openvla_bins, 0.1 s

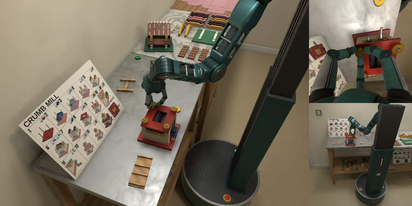R -4 3 1023, 0 72 69, 52 59 -62, 21, tips 0 -20 152, 16 9 152, -16 9 152. Base. Camera 1700, 0 -72 -69

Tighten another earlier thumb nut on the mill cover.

128 128 128 128 128 128 37 128 128 128 128 128 128 128 128 128 128 128 128
